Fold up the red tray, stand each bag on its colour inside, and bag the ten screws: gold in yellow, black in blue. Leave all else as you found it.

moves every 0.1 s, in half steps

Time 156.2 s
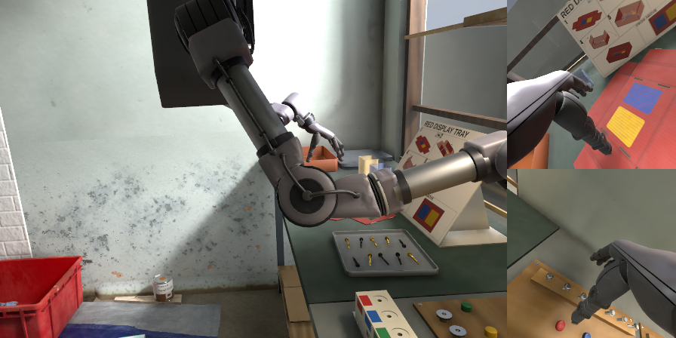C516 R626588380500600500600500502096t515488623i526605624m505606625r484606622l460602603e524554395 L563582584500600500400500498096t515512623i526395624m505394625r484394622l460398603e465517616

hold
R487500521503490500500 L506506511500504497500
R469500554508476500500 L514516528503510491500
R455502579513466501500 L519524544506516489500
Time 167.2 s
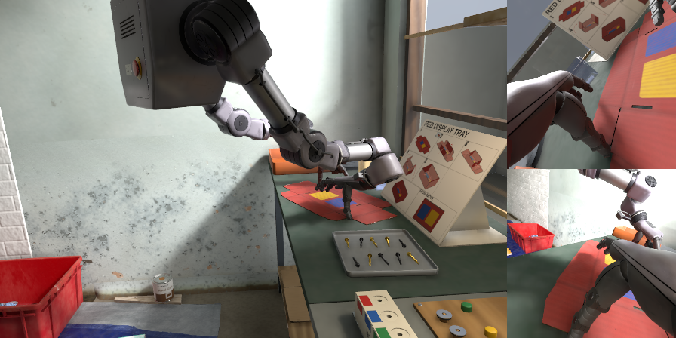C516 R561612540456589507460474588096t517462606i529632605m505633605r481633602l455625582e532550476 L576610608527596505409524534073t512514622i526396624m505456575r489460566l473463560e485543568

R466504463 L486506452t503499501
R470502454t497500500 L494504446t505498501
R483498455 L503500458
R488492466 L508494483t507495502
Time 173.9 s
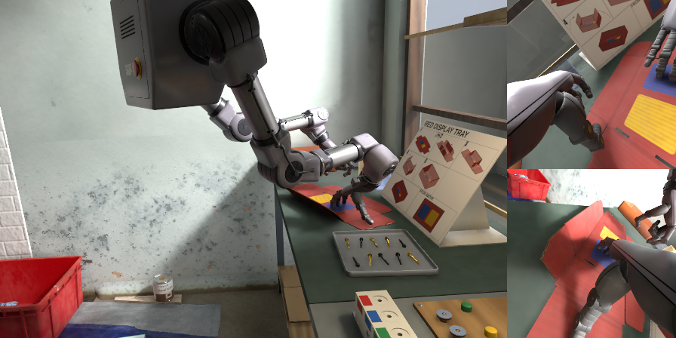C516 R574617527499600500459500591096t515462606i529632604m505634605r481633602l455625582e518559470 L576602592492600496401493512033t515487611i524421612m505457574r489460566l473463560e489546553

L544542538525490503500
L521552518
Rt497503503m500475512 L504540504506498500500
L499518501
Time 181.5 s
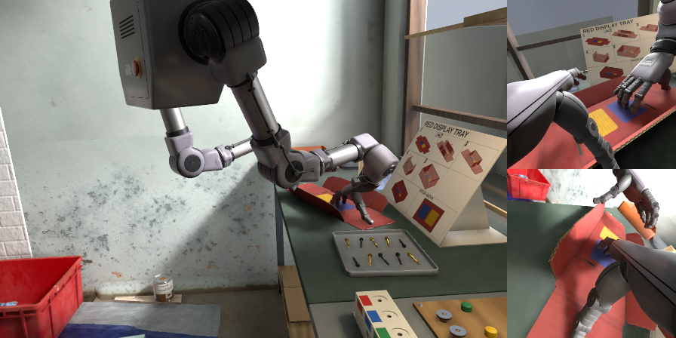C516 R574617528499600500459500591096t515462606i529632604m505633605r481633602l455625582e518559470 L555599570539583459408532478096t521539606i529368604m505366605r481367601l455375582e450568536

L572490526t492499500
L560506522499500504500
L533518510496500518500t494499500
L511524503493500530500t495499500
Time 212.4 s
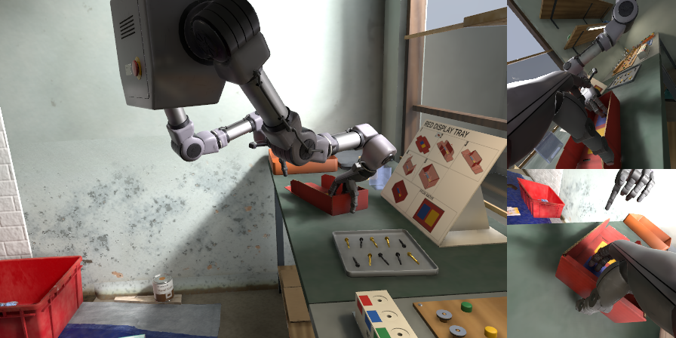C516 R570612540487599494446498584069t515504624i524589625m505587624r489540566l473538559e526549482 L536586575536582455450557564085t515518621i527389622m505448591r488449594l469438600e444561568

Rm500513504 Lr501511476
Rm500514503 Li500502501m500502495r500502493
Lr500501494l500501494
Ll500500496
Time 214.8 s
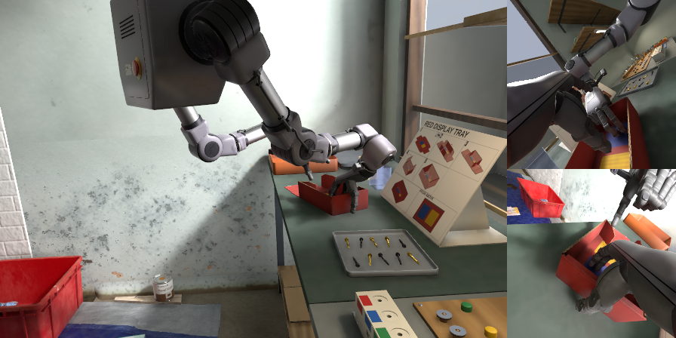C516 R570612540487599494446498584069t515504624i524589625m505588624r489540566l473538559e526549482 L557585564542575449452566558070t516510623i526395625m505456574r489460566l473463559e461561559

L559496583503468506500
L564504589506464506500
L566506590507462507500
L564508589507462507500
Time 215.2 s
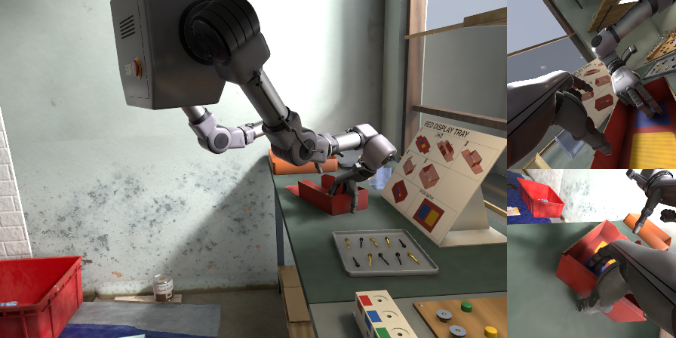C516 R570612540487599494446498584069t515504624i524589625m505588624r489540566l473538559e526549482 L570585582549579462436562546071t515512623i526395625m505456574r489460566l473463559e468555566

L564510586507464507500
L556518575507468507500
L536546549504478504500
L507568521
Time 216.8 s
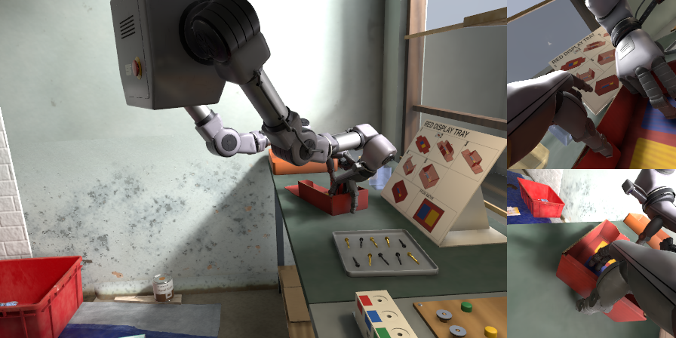C516 R570612540487599494446498584070t515504624i524589625m505588624r489540566l473538559e526549482 L583597573547586479421551534074t516515622i526395625m505456574r489460566l473463559e476557550

Rm500514504 L486460503t499497501i499505501
L475438509501500501500i499508501
Rm500514504 L458450531509506508500i499509500
L441480554514512517500t500501500i499510500
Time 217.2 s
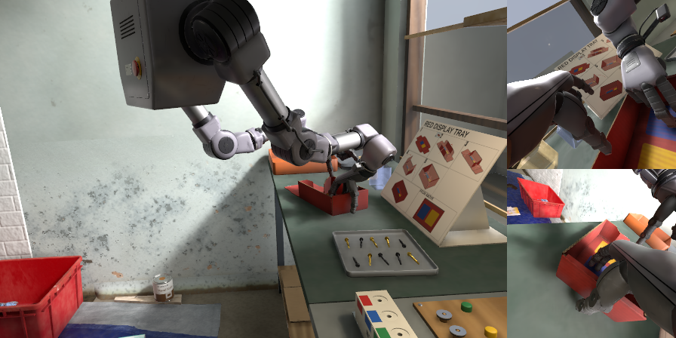C516 R570612540487599494446498584070t515504624i524589625m505589624r489540566l473538559e526549482 L578588576545587481421549536066t515511623i525404626m505456574r489460566l473463559e473558549

L433500571519514521500i499510495
L428510578521514524500i499510491
L427512580523516525500i500505493
L427516577521516527500i500503493
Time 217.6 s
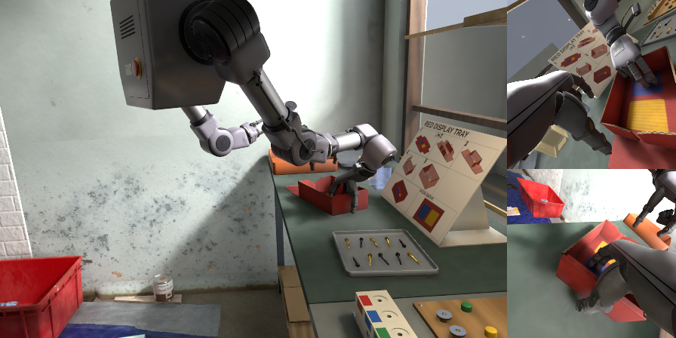C516 R570612540487599494446498584069t515504624i524589625m505588624r489540566l473538559e526549482 L564589591529595490419530550060t515512623i524417618m505456574r489460566l473463559e469557560

L433518574519514524500t500494502i500501500
L440526570517512520500t500482504i499509500m500500498r500500499l500499499
L454544561511508514500t500495501i500501497m500501500r500500501l500499500
L465562555506506508500t500497499i500500495m500500501
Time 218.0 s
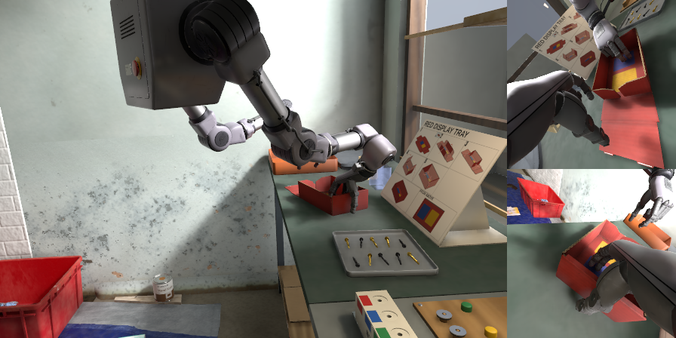C516 R570612540487599494446498584069t515504624i524589625m505588624r489540566l473538559e526549482 L551595606515599500420512559045t515500626i523423616m505456573r489460566l473462559e467554569

L473572550t500499498m500500501r500500501l500500501
L478568543t500493498
L486542526t500491494
L493516510t500492493
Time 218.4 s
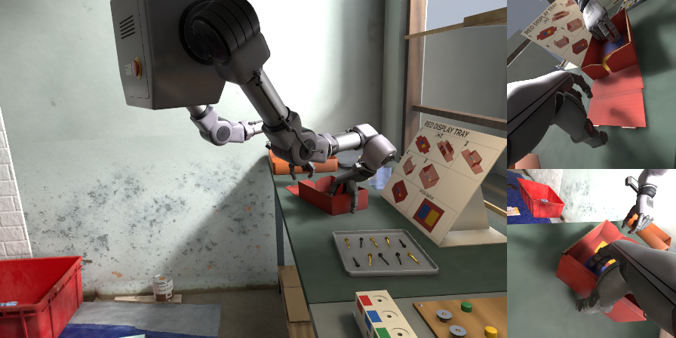C516 R570612540487599494446498584069t515504624i524589625m505588624r489540566l473538559e526549482 L547608614513599500421511561042t515495623i524420612m505456574r489460567l473462560e468550574

Lt500495493
Lt500496493
Lt500495495i500502499
Lt500488500i499511497m500500498r500500498l500500498
L497500503t500499498i500500501m500500501r500500499l500501500
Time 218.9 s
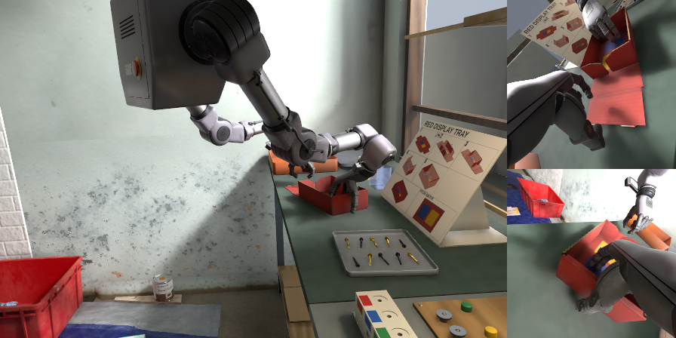C516 R570612540487599494446498584069t515504624i524589625m505588624r489540566l473538559e526549482 L547608614513599500421511561030t516485613i524424611m505456574r489460566l473462559e468550574

Li500497501m500500501
Lm500500501r500500501l500500501
Li500498500
hold
hold
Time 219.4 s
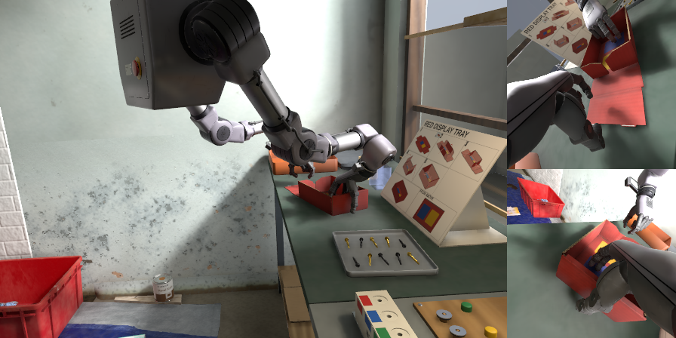C516 R570612540487599494446498584069t515504624i524589625m505588624r489540566l473538559e526549482 L547608614513599500421511561033t516487611i524421612m505456575r489460566l473462560e468550574

L496516501
L497540500
L499546496
L500532492
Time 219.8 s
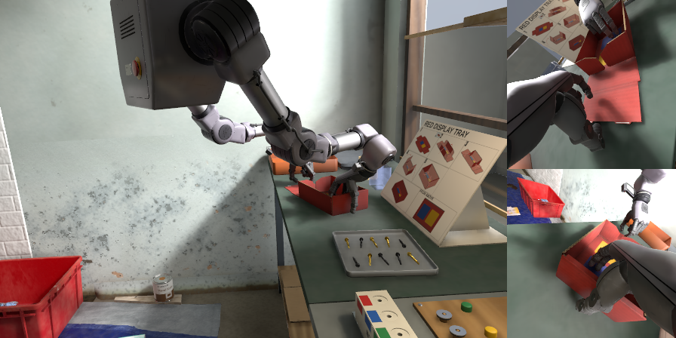C516 R570612540487599494446498584069t515504624i524589625m505588624r489540566l473538559e526549482 L547614614513599500421511561033t516487611i524421612m505456575r489460566l473462560e470549574

L503514489
L504504484
L503500483
L500492489
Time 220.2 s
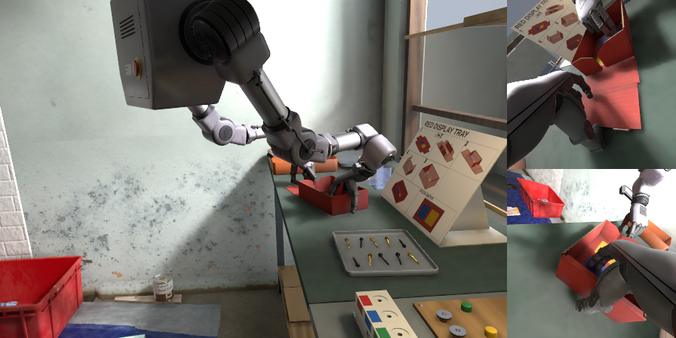C516 R570612540487599494446498584069t515504624i524589625m505588624r489540566l473538559e526549482 L548615611513599501421510561034t515488611i524421612m505456575r489460566l473462560e470550572

L499482493
L500472494t502498499
L500462489497504497500t502497499
Rm500516503 L501448482491510494500
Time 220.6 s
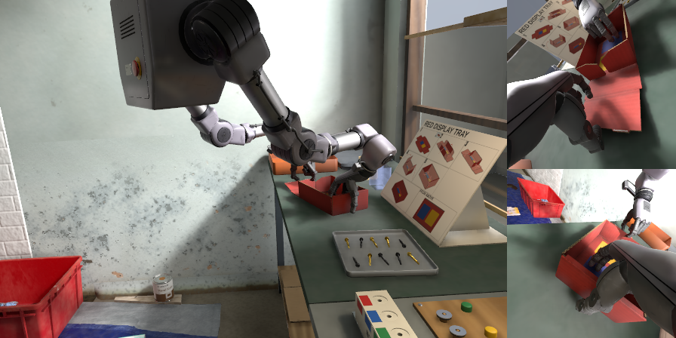C516 R570612540487599494446498584069t515504624i524589625m505587624r489540566l473538559e526549482 L549611611514599501421510561035t514488612i524421612m505456575r489460566l473462560e468552572

L505438472486516489500t502497499
L508436460482522487500
L511436449477526486500t502497499
L515438442474528486500t503497499
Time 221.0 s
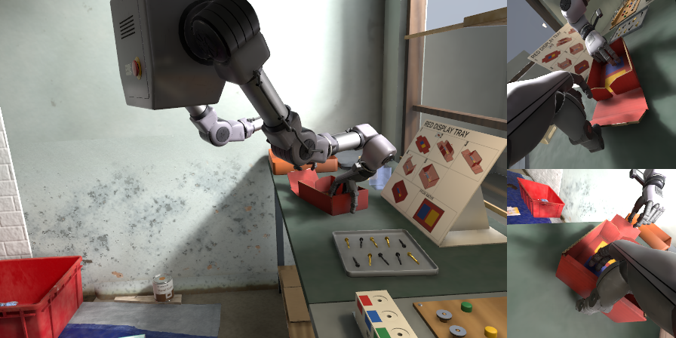C516 R570612540487599494446498584069t515504624i524589625m505588624r489540566l473538559e526549482 L551597603521597487433524570033t515487611i524421612m505456575r489460566l473462560e468551574

L515448442476524487500
L514466452482518490500
L511478457484516493500
L511480457484516493500
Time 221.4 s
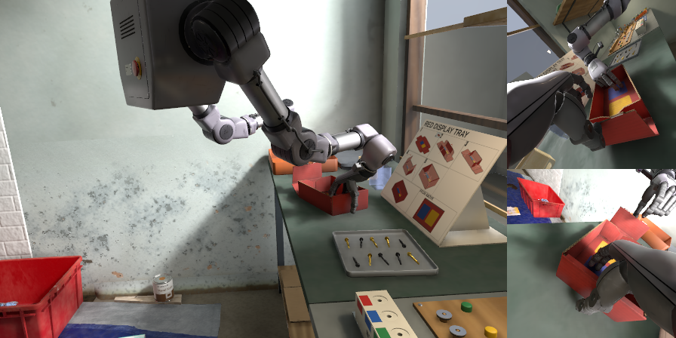C516 R570612540487599494446498584070t515504624i524589625m505589624r489540566l473538559e527549482 L554588591525592470446539575032t517486610i524421612m505456575r489460566l473462560e471549574

L511486457486516494500t500499500
Rm500514504 L511494460486514494500
L511498460486514494500
L511498463486516494500
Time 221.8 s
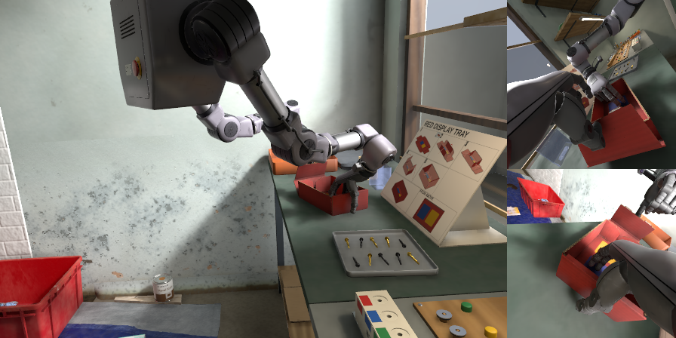C516 R570612540487599494446498584070t515504624i524589625m505588624r489540566l473538559e526549482 L557586582525587459456549576032t517485610i524421612m505456575r489460566l473462560e476547572

Rm500514504 L512502459489512497500t499500501
L515510456t499501501
L507494473t499502502
L493460507
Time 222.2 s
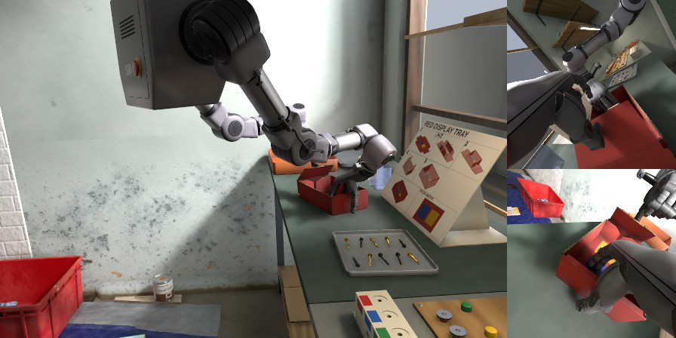C516 R570612540487599494446498584070t515504624i524589625m505589624r489540566l473538559e526549482 L560586574524585453461553575032t516486611i524421612m505456575r489460566l473462560e479547569

L473454547500498500500t499505505i500496505
L458482571500496500500t499504505i500497504
L447508585500492500500t499505505i500497504
L443522587500492500500t500506507i500497505
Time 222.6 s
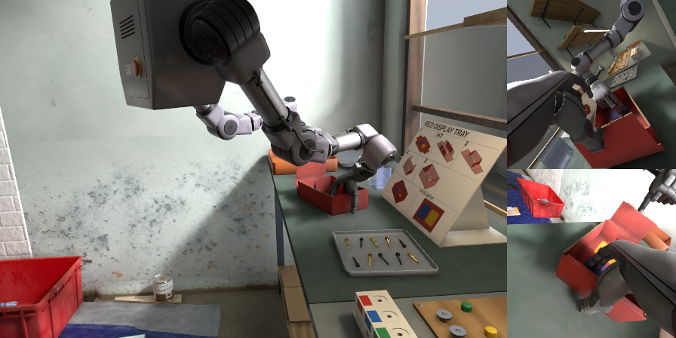C516 R570612540487599494446498584070t515504624i524589625m505588624r489540566l473538559e526549482 L553581587526585454459553574040t514492617i524417617m505456575r489460566l473462560e473546577

L441526588500492500500t500504504i500497504
L441524591500492500500t501503505i500496506
L440524592500490500500t501500501i500498503
L441526591500490500500t501501502i501495504
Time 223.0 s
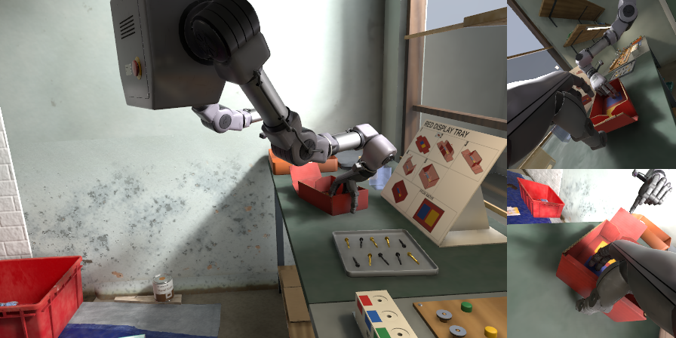C516 R570612540487599494446498584070t515504624i524589625m505588624r489540566l473538559e526549482 L542585605529585455454553571047t515496623i524412624m505456575r489460566l473462560e468540587

L455520568t500505501i500493502
L478508534t500506501i501493501
Lt500506501
hold
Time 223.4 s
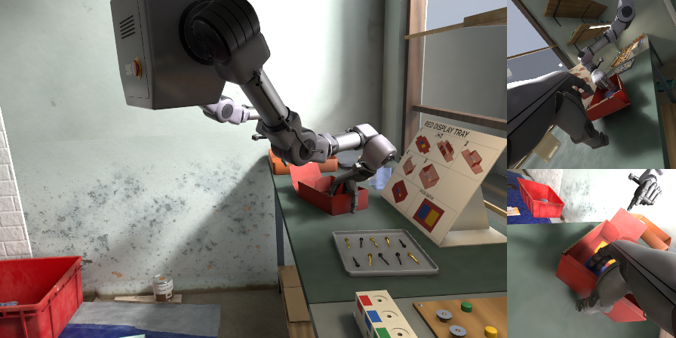C516 R570612540487599494446498584069t515504624i524589625m505588624r489540566l473538559e526549482 L536588614530585456453553570055t515501624i525405625m505456575r489460566l473462560e470533593

hold
Li500499500m500500501
Lt500502500i500496500m500499513
Lt500505499i501494500m500488534
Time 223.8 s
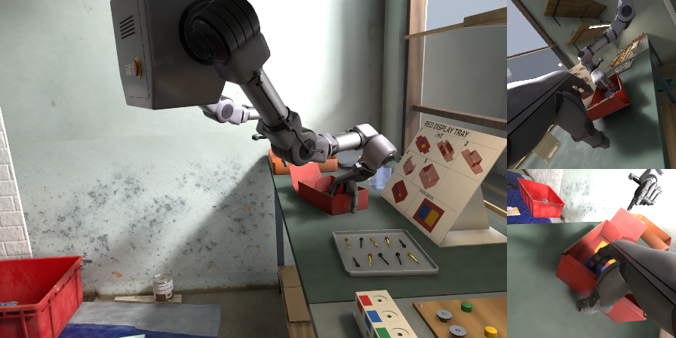C516 R570612540487599494446498584070t515504624i524589625m505588624r489540566l473538559e526549482 L536588614530585456453553570061t515505625i525401625m505457583r489460566l473462560e470533593

Lt500507499m500458546
Lt500506499i501495499m500446534
Lt500504499m500452514
Lm500474502
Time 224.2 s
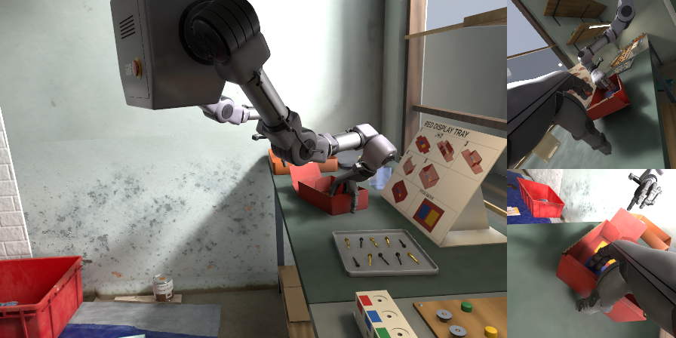C516 R570612540487599494446498584070t515504624i524589625m505588624r489540566l473538559e526549482 L536588614530585456452553570096t515512623i526395624m505400625r489460566l473462560e470533593

Lm500489500
hold
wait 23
L497502503500496500500t500494502i500504501m500501500
L499502501500494500500t500491502i499508501m500504500
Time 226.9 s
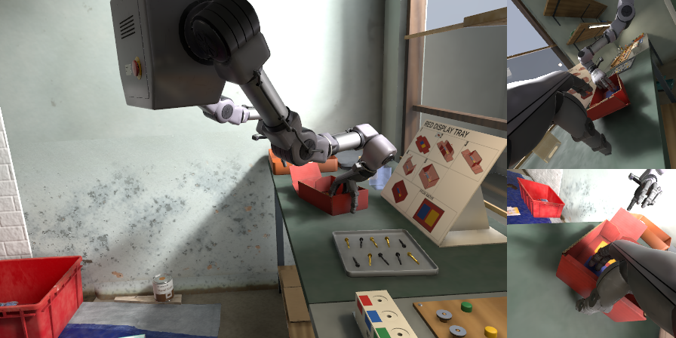C516 R570612540487599494446498584070t515504624i524589625m505588624r489540566l473538559e526549482 L537588614530585456452553570096t515511623i526396625m505394625r489460566l473462560e469534593

L497504500500492500500t500488501i499510501m500508500
L497502500500492500500t500488500i499510500m500510500
L497504500499492501500t500491500i499510500m500511500
L499504501500494500500t500491500i499510500m500511500
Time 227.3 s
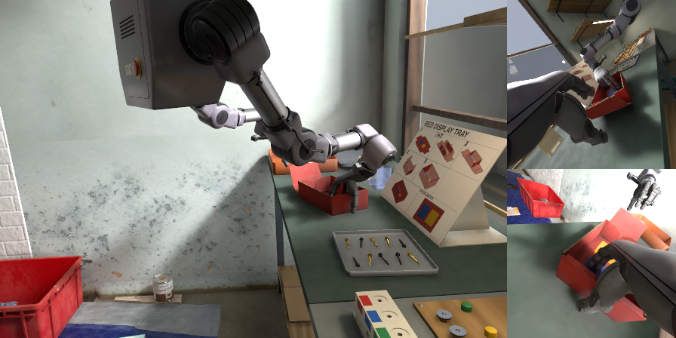C516 R570612540487599494446498584070t515504624i524589625m505588624r489540566l473538559e527549482 L537588614532585458448553567077t515497625i525408626m505403625r489460566l473462560e465538591

L499506501500494500500t500491500i499510500m500511500
L499506501t500489500i499511500m500511500
L499508499500496500500t500490500i499510500m500510500
L499510499500496500500t500497500i500505500
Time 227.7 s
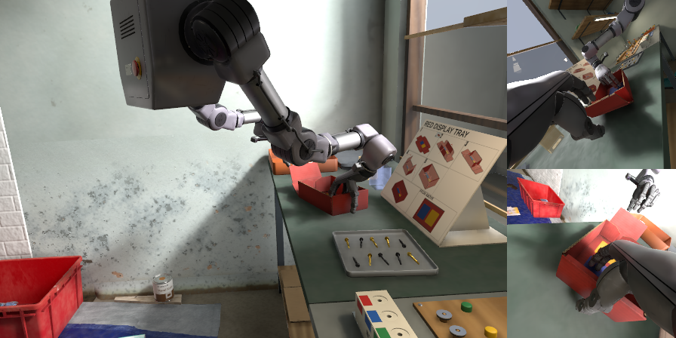C516 R570612540487599494446498584070t515504624i524589625m505588624r489540566l473538559e526549482 L537590613534585459446553565048t515484625i523423626m505419626r489460566l473462560e463539591

L496512499t500498500i500503500m500505500
L497512500t500501500m500501500
L500512500t500492499i500505499m500504499r500500499l500500499
L499514499t500499500i500501500m500502500r500499500l500500499
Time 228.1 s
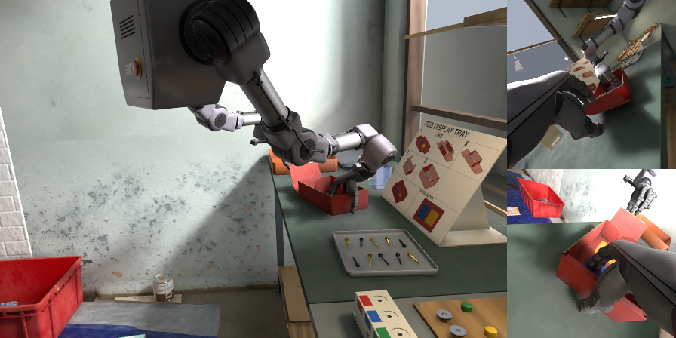C516 R570612540487599494446498584070t515504624i524589625m505588624r489540566l473538559e526549482 L537592613534585459445553564044t515483625i523426626m505423625r489460566l473462560e464539590

L499514499t500497500i500501500m500502500r500499500
L497514500t500501500i500498500m500501500r500500501l500500501
L499514499r500501500l500500501
L499514499
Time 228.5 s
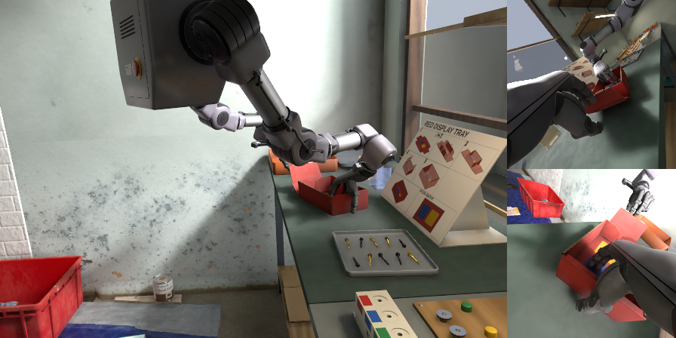C516 R570612540487599494446498584070t515504624i524589625m505588624r489540566l473538559e526549482 L538595612534585459445553564039t515480624i523426625m505426625r489460566l473462560e466538590

L500514497
L501512496
L501510490500502500500
L504504484499504499500
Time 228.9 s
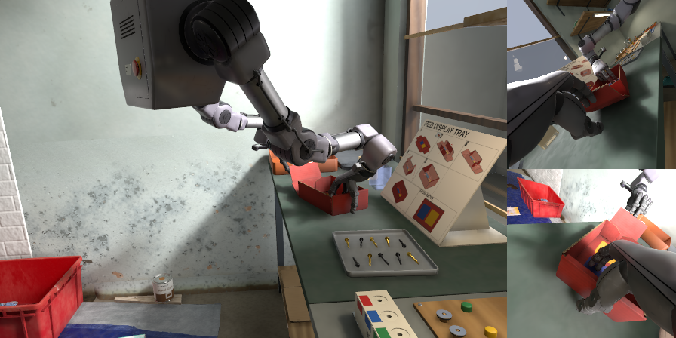C516 R570612540487599494446498584070t515504624i524589625m505588624r489540566l473538559e526549482 L538598611534585459445553565039t515480624i523426625m505426625r489460566l473462560e468538590

L514492469497508497500
L522482452494514497500
L528480438493518496500
L532482436493520496500
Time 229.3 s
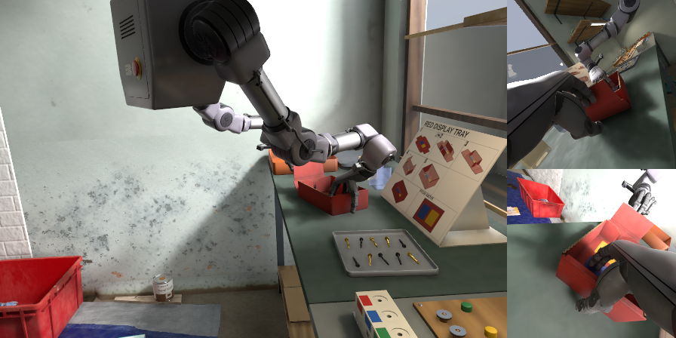C516 R570612540487599494446498584069t515504624i524589625m505588624r489540566l473538559e526549482 L543595601532582453453557567039t515480624i523426625m505426625r489460566l473462560e470540586

L531492435493520496500
L531502435491516494500
L528516432489512494500
L525526438490506496500t500498500i500501500m500501500
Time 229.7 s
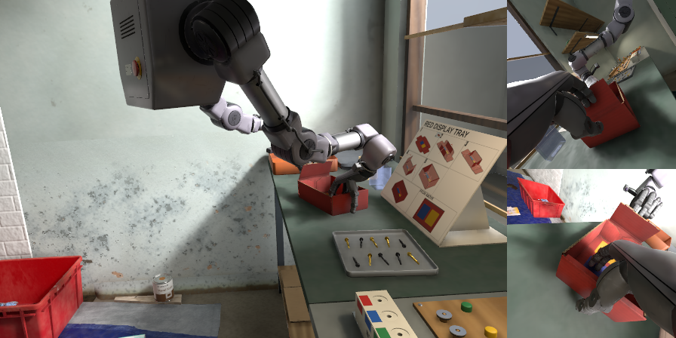C516 R570612540487599494446498584069t515504624i524589625m505588624r489540566l473538559e526549482 L549595587529578445463563568039t515480624i523427625m505426625r489460566l473462560e479538581

L517528457504504504500i500499500m500500501
L506524480520504514500t501491498i500502500m500504499r500499499l500500499
L501522490528502520500t502479495i499509499m500510498r500500497l500500497
L501522493530502521500t502478494i499511498m500510497
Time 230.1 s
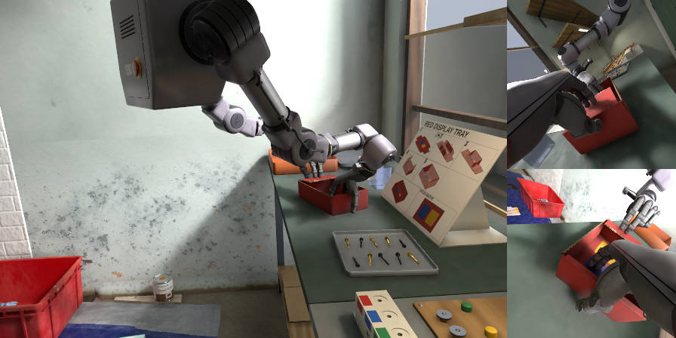C516 R570612540487599494446498584069t515504624i524589625m505588624r489540566l473538559e526549482 L552599582522585452461553575029t515474623i522431625m505428625r489460565l473462559e480542575

L500522492530500518500t501487497i500505499m500508498r500500497l500500497
L503524489531500517500t501497500i500498501m500502500
Rm500517503 L503524486531500517500t500504502i500496501m500499501r500499499l500499499
L503526486530500518500
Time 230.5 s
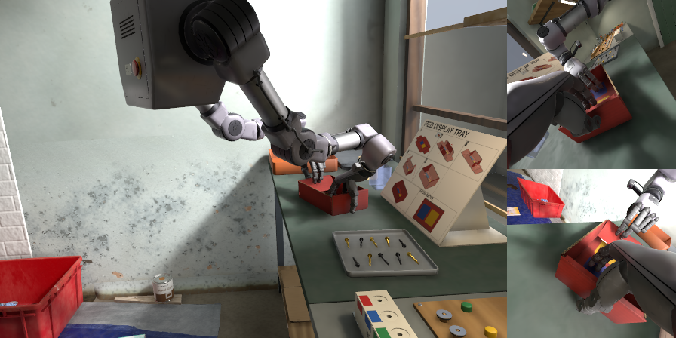C516 R570612540487599494446498584069t515504624i524589625m505587624r489540566l473538559e526549482 L552603582511595471456531585024t515471623i522433625m505431624r489460562l473462556e480547568

Rm500517503 L499524490531500517500l500500501
L496520496530500515500t500496499m500501500r500500501
L496514499520498511500t501493499i500502500m500503500
L494508503t501492499i500503500
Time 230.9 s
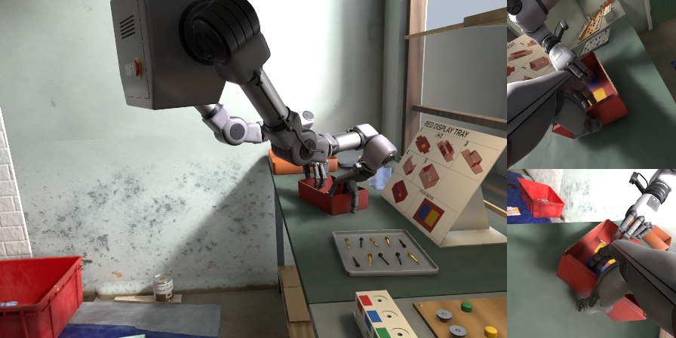C516 R570612540487599494446498584070t515504624i524589625m505589624r489540566l473538559e527549482 L553606581502599490454510588028t515474624i522432625m505430625r489459563l473462557e482549560

L494504506503500503500t501491498i500504499m500504499
Lt501490498i500504499m500505499r500500499
Lt501490498i500505499m500506499l500500499
L496502504i500505499
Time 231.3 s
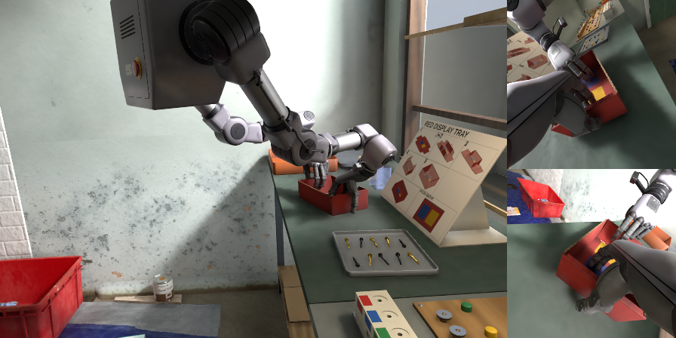C516 R570612540487599494446498584070t515504624i524589625m505589624r489540566l473538559e527549482 L552607582501600491454508588023t515471624i522433625m505432625r489459562l473462557e482549560

Rm500514503 L494502506t501488497i500505499m500506498
Lt501487497i500506499m500507498r500500499
L494500503501500501500i500506499m500507498
Rm500514504 L497500503500500500500t502487496i499507498m500508497l500499499
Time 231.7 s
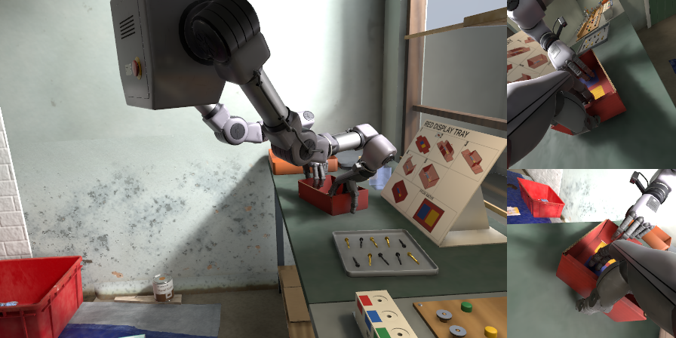C516 R570612540487599494446498584070t515504624i524589625m505589624r489540566l473538559e527549482 L552607582500600491454508588017t515467623i522436625m505434625r489459561l473462556e482549561

L496500504493500496500t502485495i499509498m500509497
L494498509483498492500t502484495m500509497r500499499
Rm500513504 L494498509479498490500t502483494m500510496
L496498507479500487500t503481493i499510497m500510496l500500499
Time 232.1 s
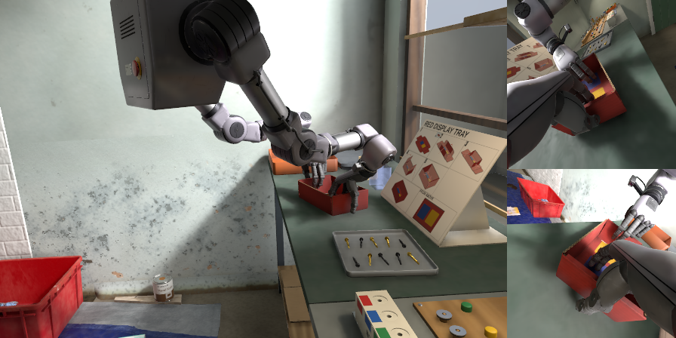C516 R570612540487599494446498584070t515504624i524589625m505588624r489540566l473538559e526549482 L552607583505598482454519587015t515466623i522437625m505435625r488459560l473461555e481548565

L496496507479500487500t503481493i499511496m500511496r500500499
L496496507477500489500
L496496507477500489500t503479492i499512496m500512495
L494496509480498489500t504477491i499512496m500513495
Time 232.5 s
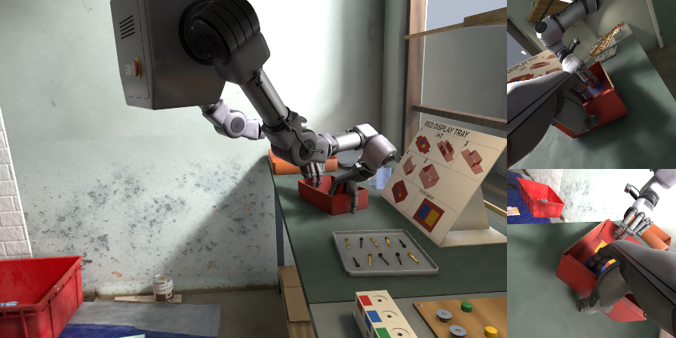C516 R570612540487599494447498584070t515504624i524589625m505588624r489540566l473538559e526549482 L552606583513593466457536583014t515466623i522438625m505436625r488459559l473461554e481544571

Rm500513504 L496496507487498493500
Lt504475490i499514495m500514494r500500499l500500499
L497496503499500499500t504474489i499515495m500515493
Lt504473488i499516494m500516492
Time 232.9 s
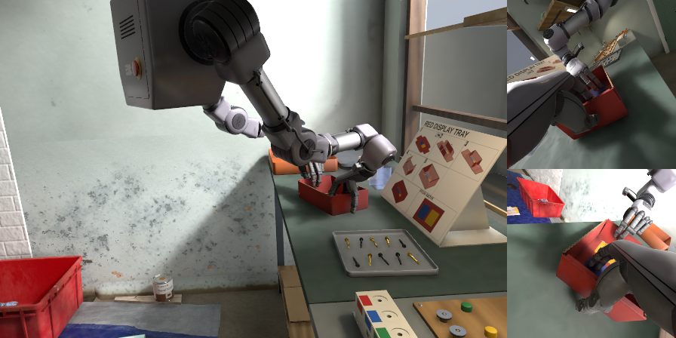C516 R570612540487599494447498584070t515504624i524589625m505588624r489540566l473538559e526549482 L551606583516591462457542580013t514466623i522438625m505437626r488459559l473461553e482542574

Lt505471488r500499499l500499499
hold
Lt505469486i499517493m500517491
Rm500512504 L497496503
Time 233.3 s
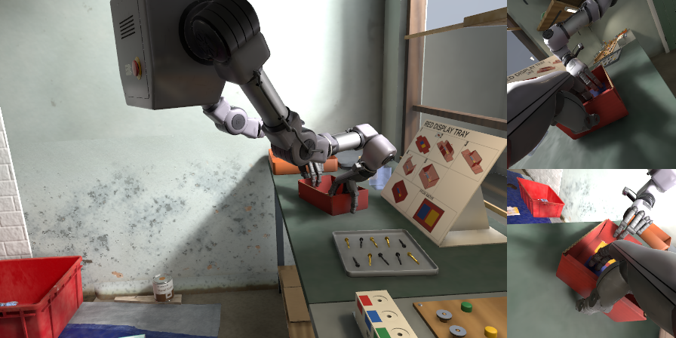C516 R570612540487599494447498584070t515504624i524589625m505588624r489540566l473538559e526549482 L551606583516591462457542580013t514465623i522438625m505437626r488458558l472460552e482542573

Lt506468485i499518493m500518491r500500499
L497496506t506467484
Lt506466483i498519492m500519490l500500499
hold
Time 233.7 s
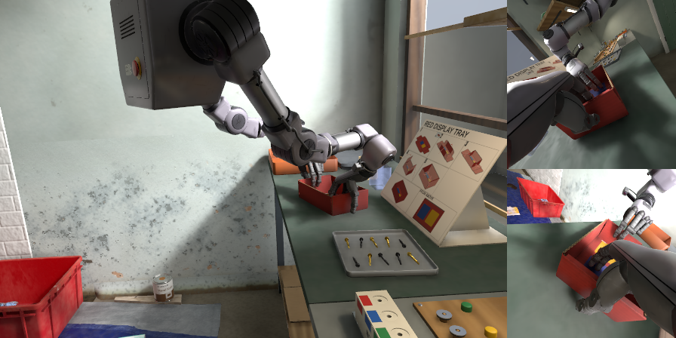C516 R570612540487599494447498585070t515504624i524589625m505588624r489540566l473538559e526549482 L551606583516591462457542580013t514465623i522438625m505437626r488458557l472460552e482542574

Lt507465482i498520492m500520489
L497496503506500503500t503481493i499510496m500511495
L499496499514500508500t500501500i500501500m500501500l500500501
L499498496523500514500i500499500m500499500
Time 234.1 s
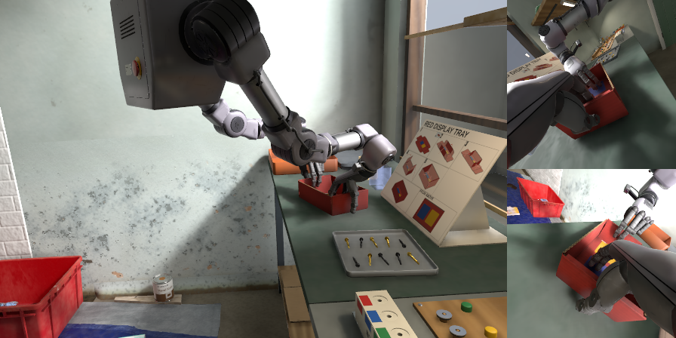C516 R570612540487599494447498585070t515504624i524589625m505588624r489540566l473538559e526549482 L552606583513594468456534583015t514467624i522438625m505436626r488458557l472460552e481544572

Rm500511504 L499502496526500514500
L499504493528500514500t500500499i500499500m500499500
L499506493528500514500i500499500m500499500
L499506493521500513500
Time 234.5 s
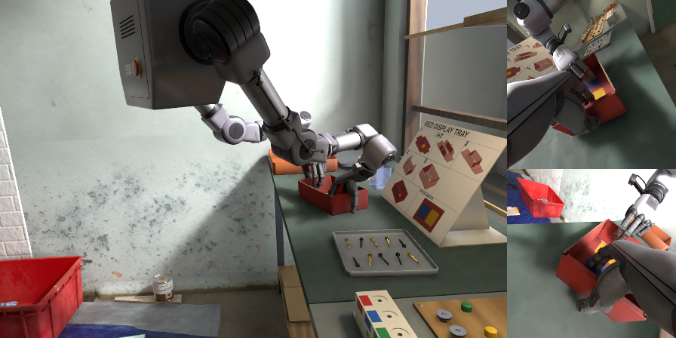C516 R570612540487599494446498584070t515504624i524589625m505588624r489540566l473538559e526549482 L552606583503599487454513588020t514469623i522435625m505433626r488458557l472460552e481549563

L497502497510500507500m500500499
hold
Lt501499500i500500499
Lt502489498i499508498m500509497r500502508l501502506
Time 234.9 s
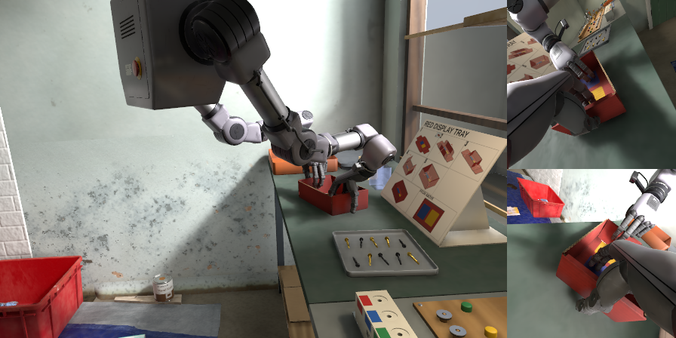C516 R570612540487599494446498584070t515504624i524589625m505588624r489540566l473538559e526549482 L552606583501599489453510588020t514469623i522434625m505433626r488458557l472460553e481549561

L496502501t504474490i499515495m500516493r500502506l500502504
Lt506463482i498521492m500521490r500500501l500500501
Li499518493m500518492r500500497l500500498
Lm500518492r500500497l500500498
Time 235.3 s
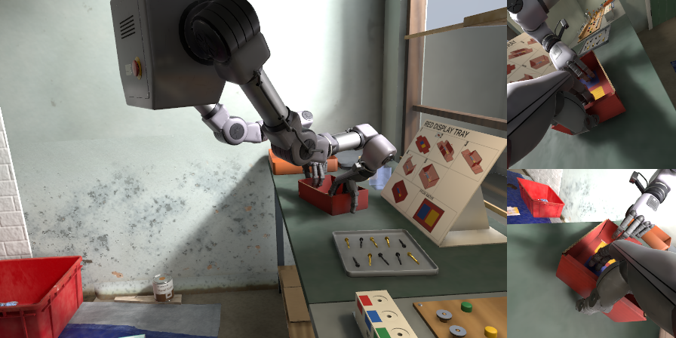C516 R570612540487599494446498584069t515504624i524589625m505588624r489540566l473538559e526549482 L552606583501599489454510588013t514465623i522438624m505436625r488459560l473462555e481549562

Lr500499497l500499498
Lr500499497l500499498
Rm500511504 Ll500499498
Lr500499498l500499498
